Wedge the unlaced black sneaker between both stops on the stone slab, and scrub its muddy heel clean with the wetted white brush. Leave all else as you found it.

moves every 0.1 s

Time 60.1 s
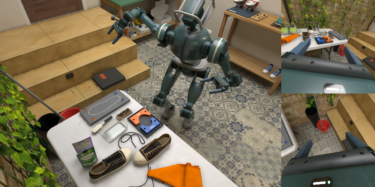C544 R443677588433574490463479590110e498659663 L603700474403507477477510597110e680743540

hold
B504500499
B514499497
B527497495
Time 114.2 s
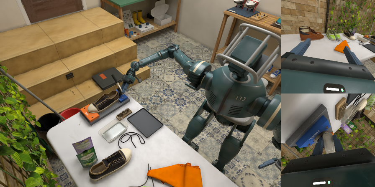C544 R466730494454548425552446434032e561683552 L636700330405507470471509595110e709743401

R485500518493512495500
R491500510494510496500
R503501493
R511501480
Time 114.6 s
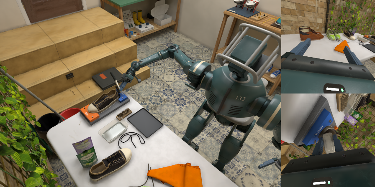C544 R464730497447545428540438432032e563683552 L636700330405507470471510595110e709743401

R512499475500501500500
hold
R496500504
R488501518
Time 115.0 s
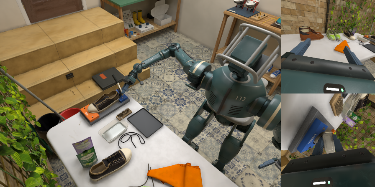C544 R466730492447545429539438432032e564681553 L636700330405507470471509595110e709743401

R485501523499500500500
hold
R502500494500501501500
R510500480
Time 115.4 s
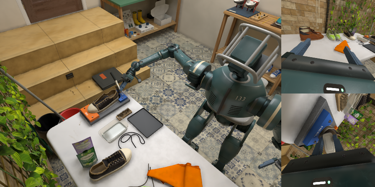C544 R464730497447545428538437432032e563682553 L636700330405507470471509595110e709743401

R512500475500501500500
R506500486
R496500505
R488500519
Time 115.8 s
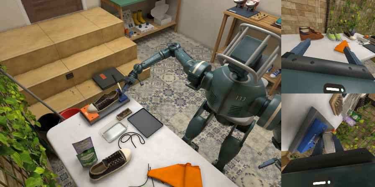C544 R466730492446545429537437432032e564680553 L636700330405507470471509595110e709743401

R485501523499500500500
hold
R502500494
R510500480500501500500
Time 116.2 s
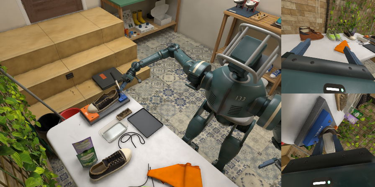C544 R463730498446544428537436433032e563681553 L636700330405507470471509595110e709743401

R512500474500501500500
R506500485
R496500505
R489500519499500500500
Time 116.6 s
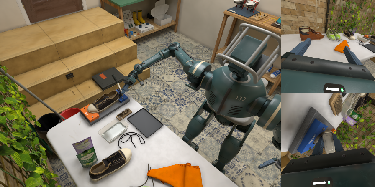C544 R466730492445544429536436432032e563680553 L636700330405507470471509595110e709743401

R485500524499501500500
R491500513
R502500493
R509500479500501500500
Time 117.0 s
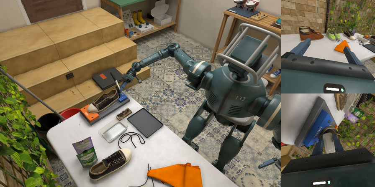C544 R464730497445544429536436432032e563680553 L636700330405507470471509595110e709743401

R512500475
hold
R496500506499501500500
R488500519
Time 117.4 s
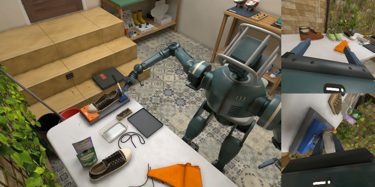C544 R466730492444544430534435432032e563679553 L636700330405507470471509595110e709743401

R486500523
R491500514
R502500494
R509500479
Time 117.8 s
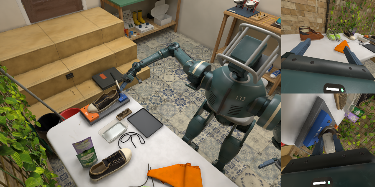C544 R463730498444544430534435432032e563679553 L636700330405507470471510595110e709743401

R511500474499501500500
R506500486
R497500506
R489501519500500500500
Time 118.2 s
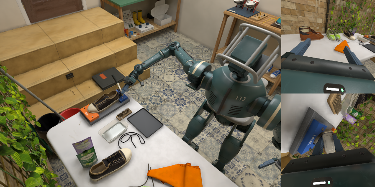C544 R466730492443543430534434433032e563678553 L636700330405507470471509595110e709743401

R486501524500501500500
hold
R502500494
R509500479499501500500
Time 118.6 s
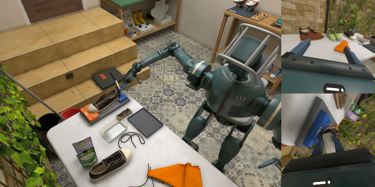C544 R464730496443543430533434432032e563679553 L636700330405507470471510595110e709743401

R511499474
R506500486
R496501506500500500500
R489501520
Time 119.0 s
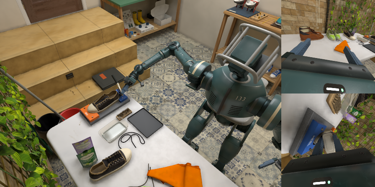C544 R466730492443543430532434433032e563678553 L636700330405507470471509595110e709743401

R487501524500501500500
R492500513
R502500493499501500500
R508499479
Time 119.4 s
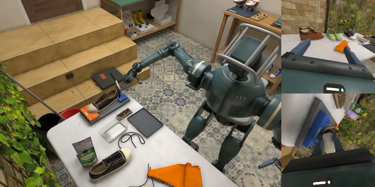C544 R464730496442543430531433433032e563678553 L636700330405507470471509595110e709743401

R510500475
R505500488500501500500
R494500513
R489500522
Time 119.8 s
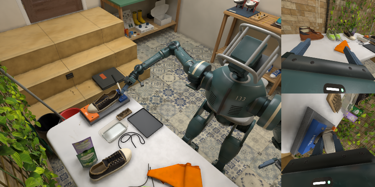C544 R465730493441543431530433433032e563677553 L636700330405507470471509595110e709743401

R493500513
R497500503
hold
hold
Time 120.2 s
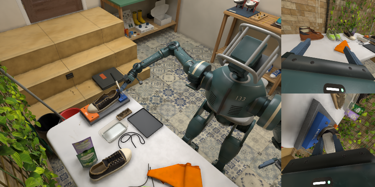C544 R464730496442543431531433433032e563677553 L636700330405507470471509595110e709743401

hold
R504500503
R509499505
R512497508501499501500
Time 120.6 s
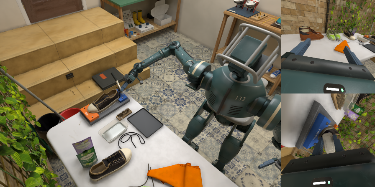C544 R465730497441543431530433433032e565677553 L636700330405507470471509595110e708743401

R513492509502496502500
R512483509506490504500
R509474507510484507500
R504473501515480512500
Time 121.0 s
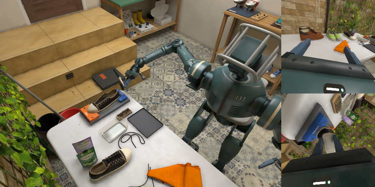C544 R470722501449545427544441432032e568672554 L636700330405507470471509595110e709743401

R500478493518477517500e490494497
R496485484519477520500e488502497
R493491479518478522500e485503496
R492493478518478523500e484500495
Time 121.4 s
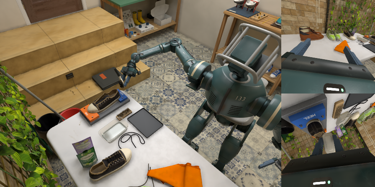C544 R469715495460553425579478443032e563671553 L636700330405507470471510595110e708743401

R492494478519478523500e482502494
R492493478519478523500e484500494
R492493478518478524500e483499493
R492494478518478523500e484500493
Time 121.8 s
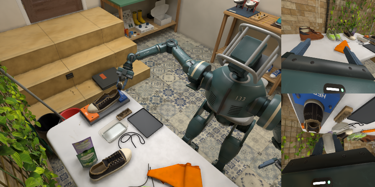C544 R466712485465561429594523474032e555671550 L636700330405507470471509595110e709743401

R491495478518478523500e482503492
R489495477518478523500
R488496476517477522500
R488498475517476521500
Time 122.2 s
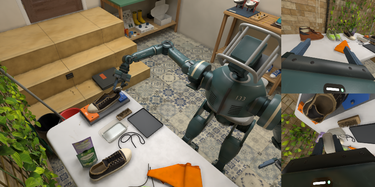C544 R461710475467568435582555517032e546672545 L636700330405507470471509595110e708743401

R486499474517475521500
R485501473517475520500
R484502472516474520500
R483503471516473519500
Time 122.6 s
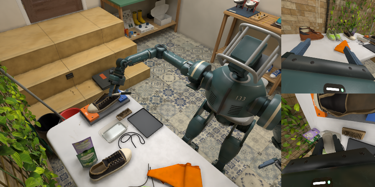C544 R454711463469575441546566559032e534674537 L636700330405507470471509595110e708743401

R481505470516472519500
R480506469516472518500
R480507468516472517500
R480507468516472517500
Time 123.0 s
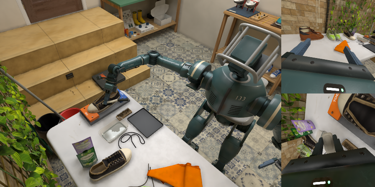C544 R446713449473581447498554584032e521678522 L636700330405507470471509595110e708743401

R479507468516471517500
R479507468516471517500
R478508467516471517500
R478510468516472518500
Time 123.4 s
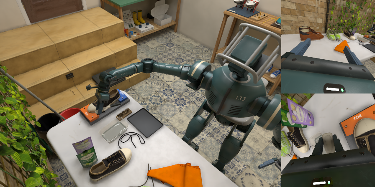C544 R437716436474585455454530584032e511680502 L636700330405507470471509595110e708743401

R480515470515473517500
R485529478511480512500e494503468
R490542487507488507500e498511479
R494544495503494504500e500517489
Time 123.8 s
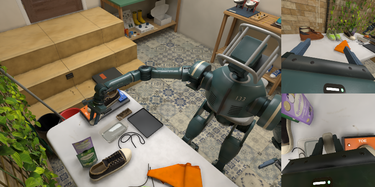C544 R429729425471588463423501564032e508682487 L636700330405507470471509595110e709743401

R498539499e501515496
R500529501
R501522501
R500516500
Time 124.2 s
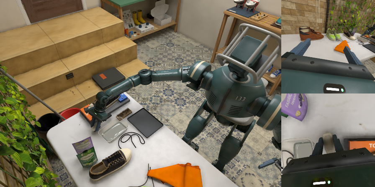C544 R429743425470588463422500562032e509688485 L636700330405507470471509595110e709743401

R500512500500500500510
R500507500
R500502500
hold
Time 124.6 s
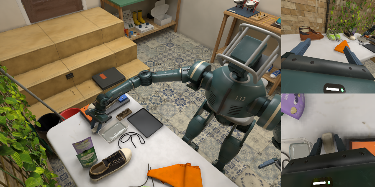C544 R429747424470588462422500562042e509689485 L636700330405507470471509595110e709743401

hold
hold
R500493500
R500486500
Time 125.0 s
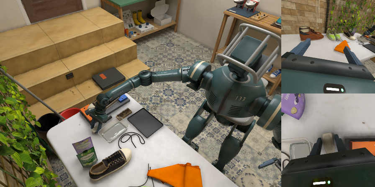C544 R429745424470588462422500562042e509689485 L636700330405507470471509595110e709743401

R501476500
R502467501500500500538
R506458504
R512455508
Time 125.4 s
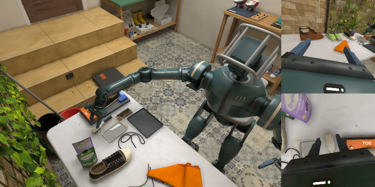C544 R430731425470588462422500562054e509684489 L636700330405507470471509595110e709743401

R520457515
R528463521
R532468525
R533472526
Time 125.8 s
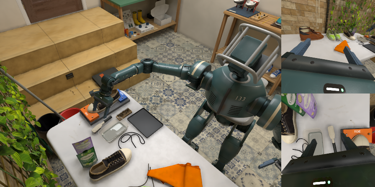C544 R441714433469588463422500563080e512678505 L636700330405507470471509595110e709743401

R530476523
R526481519
R518486513
R512490509
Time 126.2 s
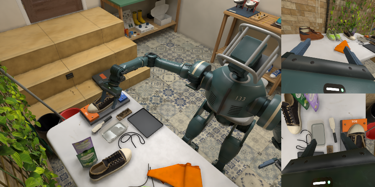C544 R453705442470588462422500563080e518676517 L636700330405507470471509595110e709743401

R506496504
hold
hold
hold
